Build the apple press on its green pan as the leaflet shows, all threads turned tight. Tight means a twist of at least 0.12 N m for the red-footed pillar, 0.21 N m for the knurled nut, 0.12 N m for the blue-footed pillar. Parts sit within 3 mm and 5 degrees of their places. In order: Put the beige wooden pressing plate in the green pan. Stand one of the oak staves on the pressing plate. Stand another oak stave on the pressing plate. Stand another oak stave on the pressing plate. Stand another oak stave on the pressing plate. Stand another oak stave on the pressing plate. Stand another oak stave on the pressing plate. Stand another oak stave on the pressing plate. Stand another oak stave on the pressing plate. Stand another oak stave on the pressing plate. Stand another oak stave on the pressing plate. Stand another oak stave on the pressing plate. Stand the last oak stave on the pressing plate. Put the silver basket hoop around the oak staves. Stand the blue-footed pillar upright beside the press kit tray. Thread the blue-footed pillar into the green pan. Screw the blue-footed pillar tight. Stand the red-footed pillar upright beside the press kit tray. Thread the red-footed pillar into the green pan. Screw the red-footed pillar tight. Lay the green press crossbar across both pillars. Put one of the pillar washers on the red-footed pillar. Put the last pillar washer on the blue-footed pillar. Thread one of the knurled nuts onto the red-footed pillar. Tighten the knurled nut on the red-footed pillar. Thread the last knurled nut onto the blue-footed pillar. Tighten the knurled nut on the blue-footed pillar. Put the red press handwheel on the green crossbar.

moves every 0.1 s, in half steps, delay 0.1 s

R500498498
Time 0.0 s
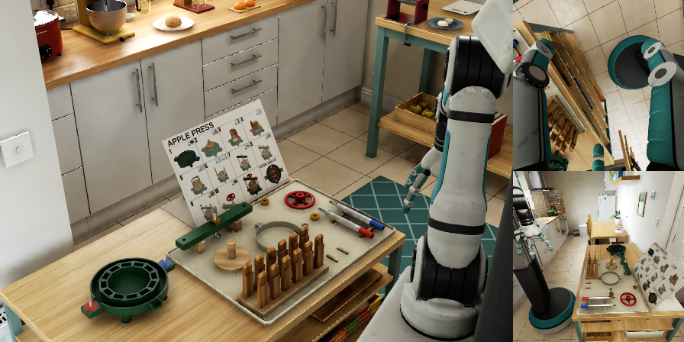C531 R612724593500600500448500415158t500410647i585472647m553573647r447573647l415472647e593604512

B503501497
B512503490
B524505480
B536508472
B543509466
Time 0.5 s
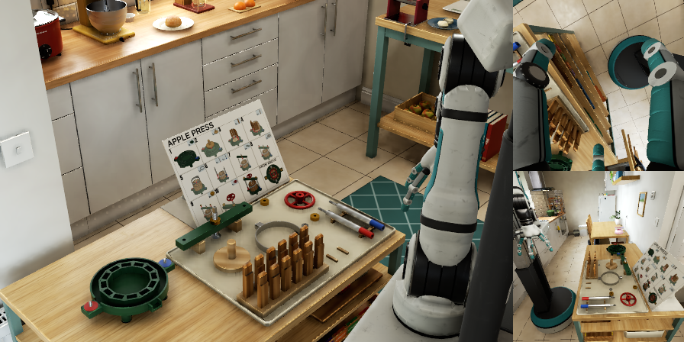C531 R611724594500600500444500417158t500410647i585472647m553573647r447573647l415472647e590604513

B547510462
B548510461
R502500498 B545509463
B539508468
B529506476
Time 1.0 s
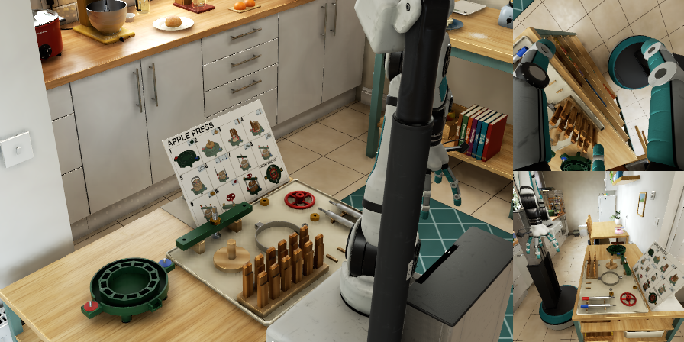C531 R603724602500600500433500426158t500410647i585472647m553573647r447573647l415472647e572604524

B518504485
hold
hold
hold
hold
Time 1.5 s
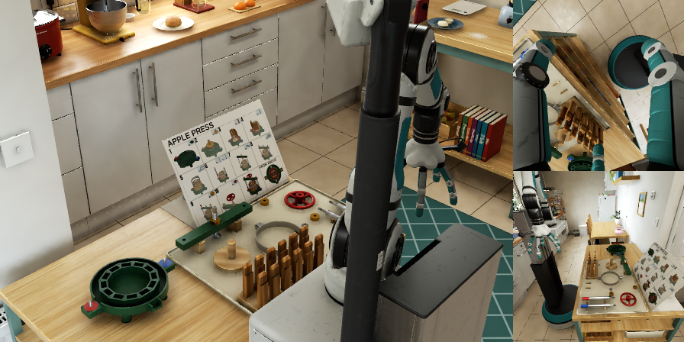C531 R602724603500600500430500428158t500410647i585472647m553573647r447573647l415472647e566604528

hold
hold
hold
hold
hold
R500506498e500506500
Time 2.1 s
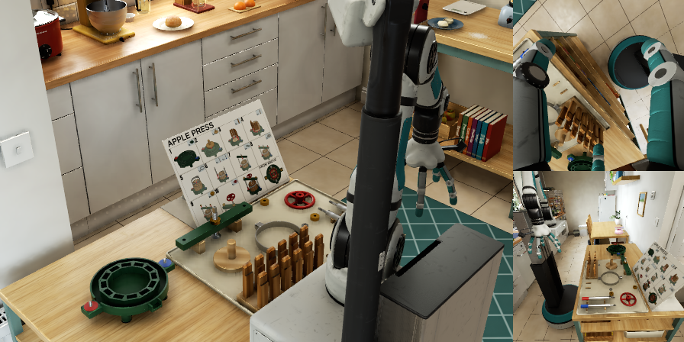C531 R602725604500600500431500428158t500410647i585472647m553573647r447573647l415472647e566604528

R498520500e500520500
R498532500e500534500
R500534500e500538498
R500524498e500528498
hold
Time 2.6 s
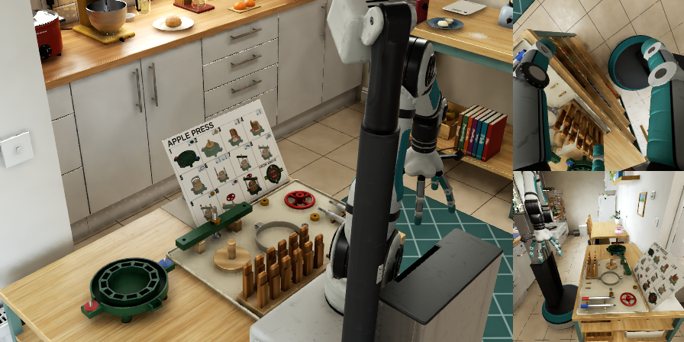C531 R602732604500600500431500428158t500410647i585472647m553573647r447573647l415472647e566610528

hold
hold
hold
hold
R484502503500496500500t500502500i498501500m499498500r501498500l502501500
R461504508500490500500t500506500i494502500m497495500r503495500l506502500
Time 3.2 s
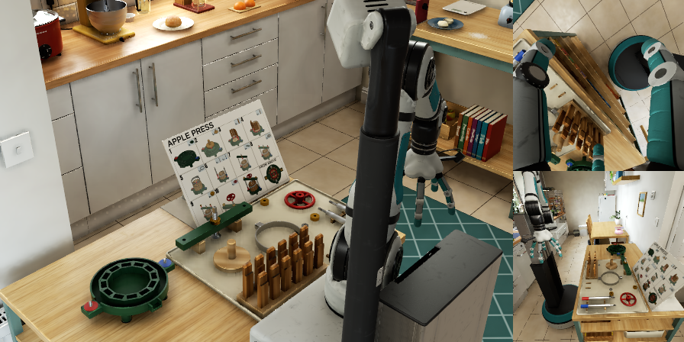C531 R602732604500600500431500428158t500410647i585472647m553573647r447573647l415472647e566611528

R428508517500482500500t500509500i492503500m495493500r505493500l508503500
R401514525500474500500t500510500i491503500m494492500r506492500l509503500
R381518529500468500500t500509500i491503500m494492500r506492500l509503500
R373520530500466500500t500507500i490503500m494492500r506492500l510503500
R370522532502466502500t500505500i490503500m494492500r506492500l510503500
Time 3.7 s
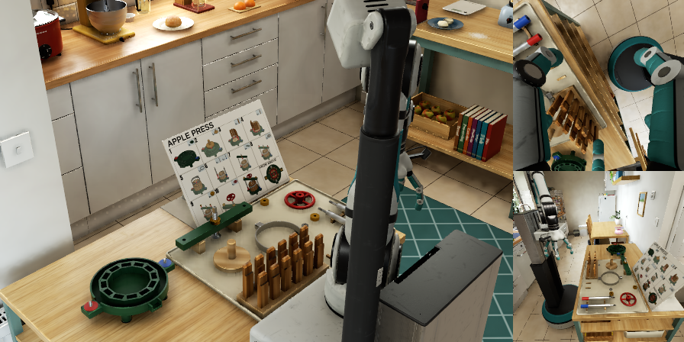C531 R581735609501600500446500416138t500423647i574476647m545562647r455562647l426476647e561611530

R370524532502466502500t500505500i490503500m493491500r506491500l510503500
R370526532500466502500t500506500i490503500m494491500r506491500l510503500
R370528532500468502500t500507500i490503500m494491500r507491500l510503500
R372530532500470502500t500508500i489504500m494491500r507491500l511504500
R372532532502470502500t500509500i489504500m493491500r507491500l511504500
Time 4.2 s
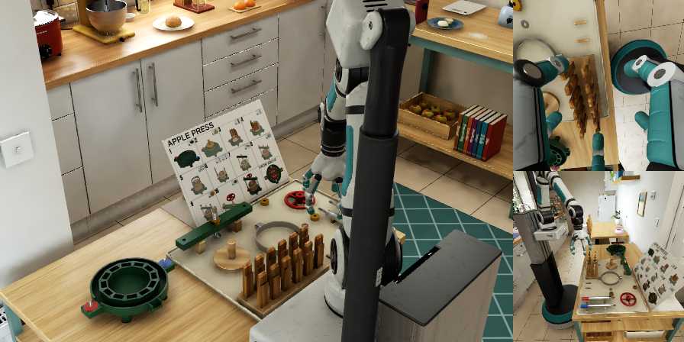C531 R546742618501600499474500403110t500433647i558481647m536549647r464549647l442481647e551615540

R375534531502472502500t500509500i489504500m493491500r507491500l511504500
R375536531502474502500t500508500i489503500m493491500r507491500l511503500
R377542531500476502500t500508500i489503500m493491500r507491500l511503500
R379548531500478502500t500509500i489504500m493491500r507491500l511503500
R383556529502478502500t500510500i489504500m493490500r507490500l511504500
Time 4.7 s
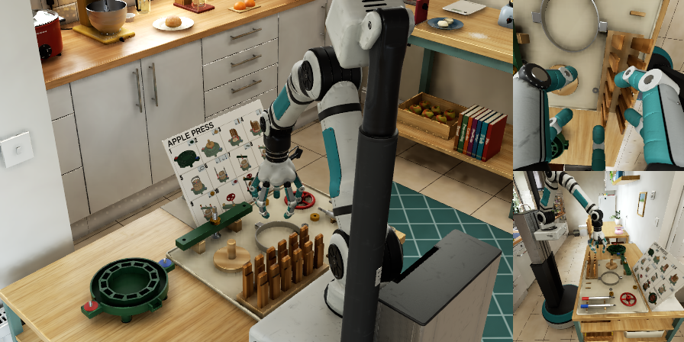C531 R512752627501600499500499400079t500446647i542486647m526536647r474536647l458486647e537624553

R389564528502480502500t500511500i494502500m496495500r503495500l506502500
R407574524502486502500t500511499i495501499m497496499r503496499l505502499
R430580518502490502500t500511499
R463568511502494502500t500506500i498501500
R487548505t500505500
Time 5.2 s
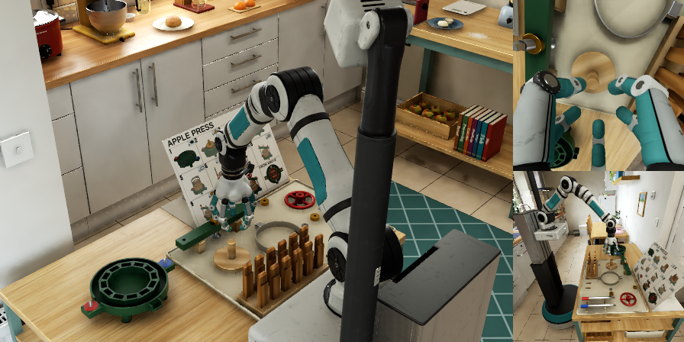C531 R484770634501600500516500401053t500463646i531490646m519527647r481527647l469490647e521642565

R500522500t500501499i496501499m498497499r502497499l504501499
R504506498t500506498i490503496m494491497r506491497l510503497
Rt500501500i499500499m500499500r500499500l501500500
R502498500t500504500i496502499m498497499r502497499l504501499
Rt500498501i506498502m503505502r497505502l495498502
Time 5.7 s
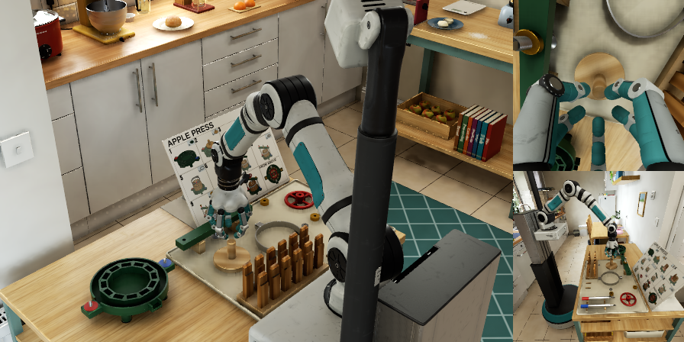C531 R483777634500600500516500401040t500470645i525492644m516521645r484521645l475492645e519646567

hold
hold
R502496498
Rl499500500
hold
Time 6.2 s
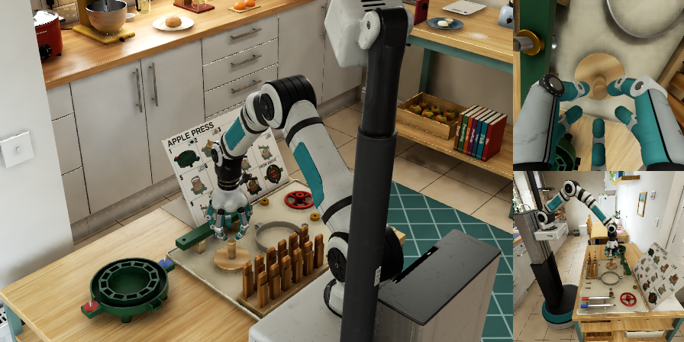C531 R483777634500600500516500401048t500468646i530490646m519526647r482526647l470490647e519646567

hold
R504514498
R506530499
R506550497
R504560496
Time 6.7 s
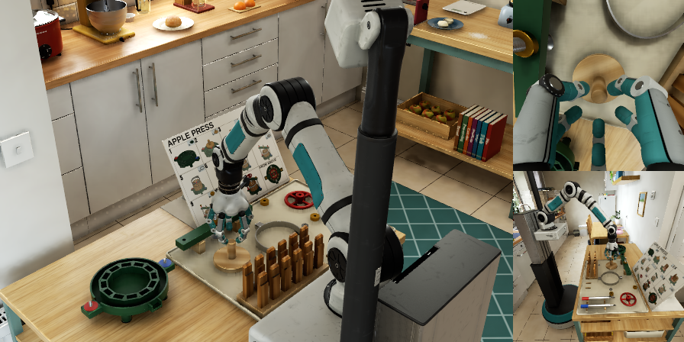C531 R483781634500600500516500401048t500468646i531490646m519526647r482526647l470490647e518648568

R504552496500498500500
R502534498
R502516498
hold
hold
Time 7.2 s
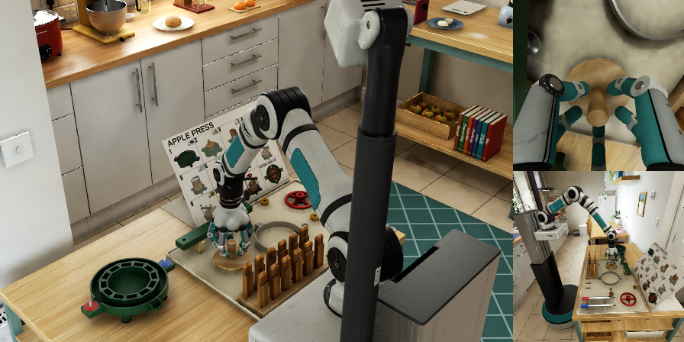C531 R484792634500600500517500402048t500468646i531490646m519526647r482526647l470490647e517655572

hold
Rt500501500i499500500m499498500r501498500l502501500
Rt500504500i496501500m497496500r503496500l505502500
Rm497496500r503496500
Rt500504500i496502500m497496500r503495500l505502500
Rt500504500i496502500m497496500r503495500l505502500
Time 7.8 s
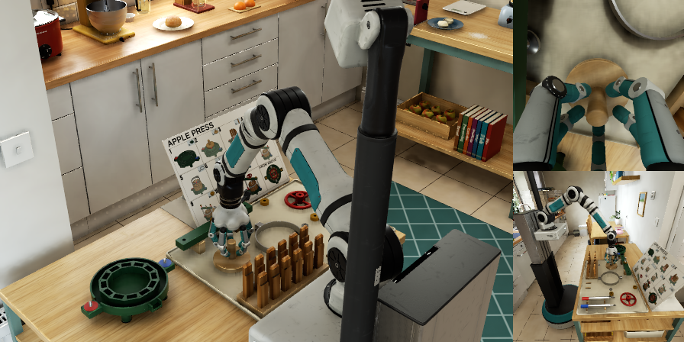C531 R484792634500600500517500402040t500471646i527491646m516523647r484523647l474492647e517655572

Rt500504500i496502500m497496500r503495500l505501500
Rt500504500i496501500m497495500r503495500l505501500
Rt500504500i495501500m497495500r503495500l505502500
Rt500504500i495501500m497495500r504495500l505502500
Rt500504500i495502500m496495499r504495499l501500499
